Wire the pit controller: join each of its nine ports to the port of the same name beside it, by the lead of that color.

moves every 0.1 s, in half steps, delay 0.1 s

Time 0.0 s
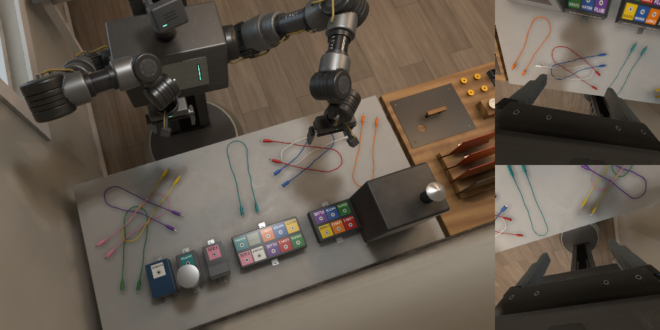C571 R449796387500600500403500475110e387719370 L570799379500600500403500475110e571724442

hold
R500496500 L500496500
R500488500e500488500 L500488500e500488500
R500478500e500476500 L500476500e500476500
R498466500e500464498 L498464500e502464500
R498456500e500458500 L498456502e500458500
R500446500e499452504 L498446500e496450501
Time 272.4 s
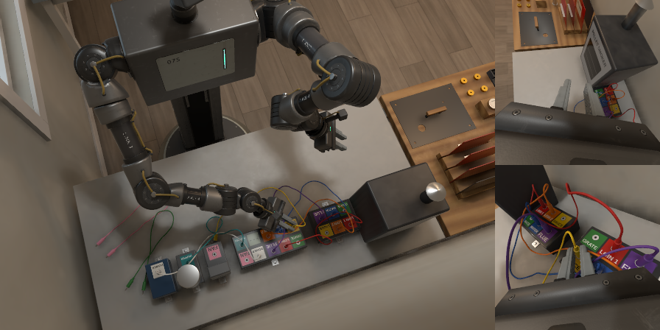C571 R548856318576558470463501407015e435793334 L583799373571571494491500400026e561698369

hold
hold
R496500499
R483488505
R467472512
R452446518e445476465
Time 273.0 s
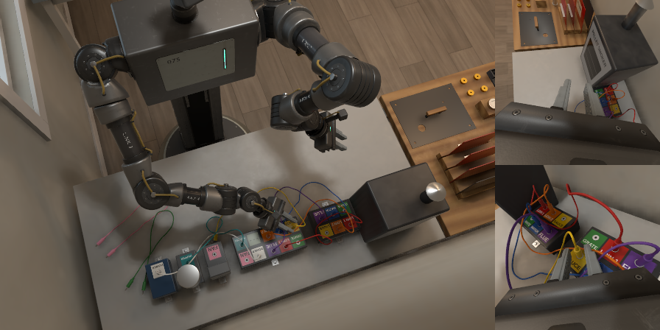C571 R547855318576558470462500407026e434793334 L583799373571571494491500400026e561698369

R446424519e440466459
R452418516e449462462
R468430514e465468473
R487458508
hold
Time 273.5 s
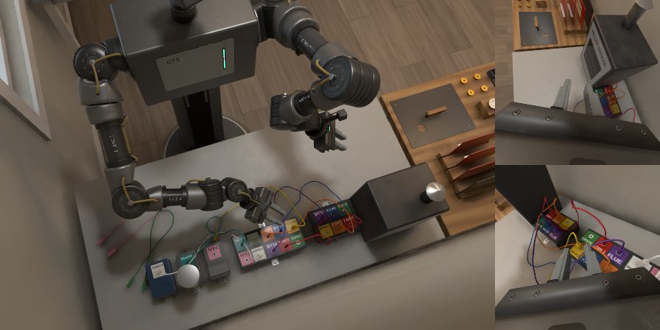C571 R536837322576557469462500407026e421785325 L583799373571570494491500400026e561698369

R500498502
hold
hold
hold
R502496502500502498500
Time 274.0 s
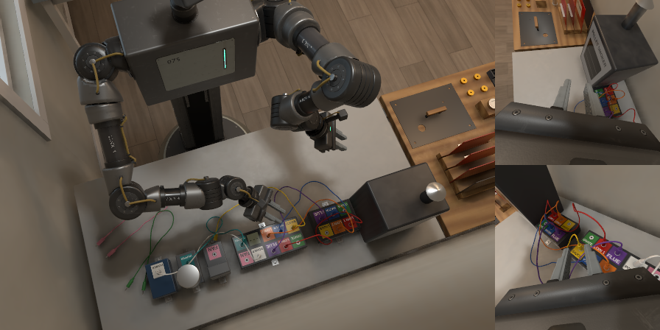C571 R536836323576558470463501407026e421785325 L583799373571571494491500400026e561698369

R502490502501506494500e491520510
R498482502503510491500e485536517
R492474499504516489500e476548524
R483468493506522487500e471556533
R469466483508528487500e463566543
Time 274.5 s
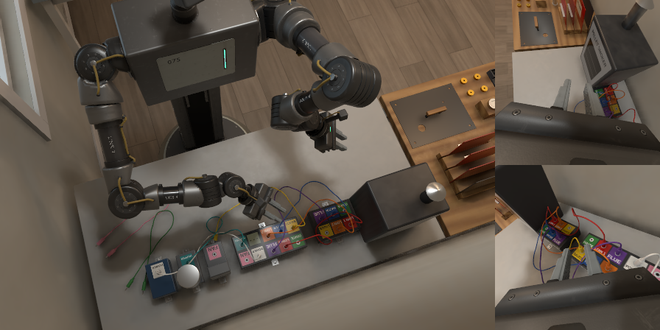C571 R535832323577553464455505411026e417794329 L583799373571571494491500400026e561698369

R452468470510534488500e454574552
R430474457511540490500e448578564
R402486446511544494500e441578573
R375500442514548500500e437576582
R346514441517552505500e432570589
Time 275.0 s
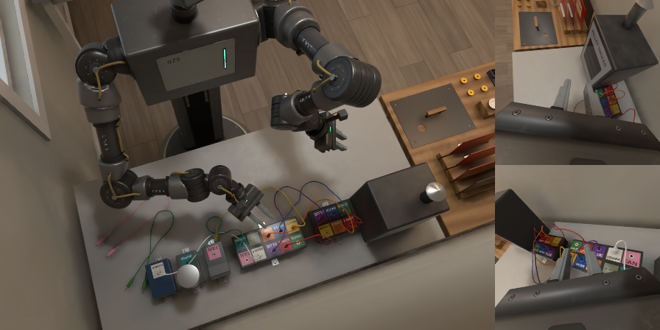C571 R518826313566552446430517431026e403813346 L583799373571571494491500400026e561698369

R325526446520552511500e430562593
R306538458523552514500e427552594
R293546474523550518500
R290548495526546520500
R295542508524540522500e429518583
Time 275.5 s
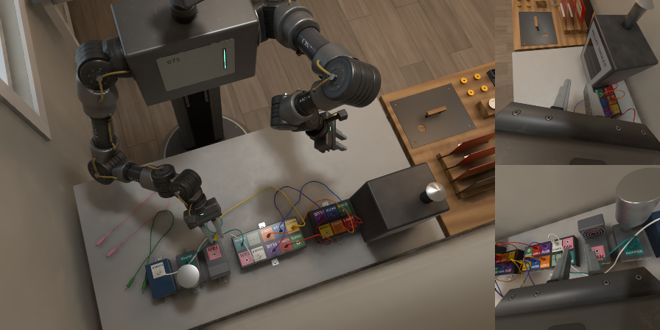C571 R477834304537567436408518466026e389825366 L583799373571571494491500400026e561698369

R309538524524536522500e431508574
R331528531522530521500e430496556
R354522535519526517500e442494552
R384516534516520513500
R412510529512516512500
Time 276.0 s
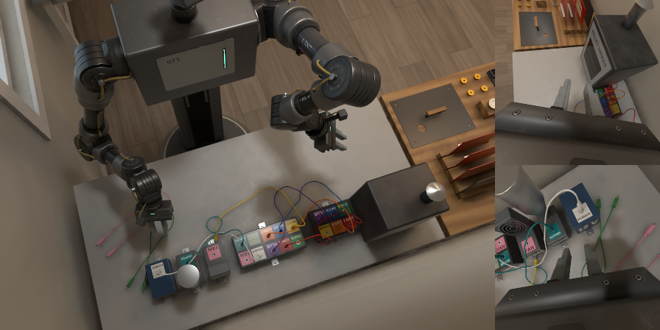C571 R429843311505584446400505497026e373828389 L583799373571571494491500400026e561698369

R445506521508510509500
R471502511
R492500501502502502500
R500500498
hold
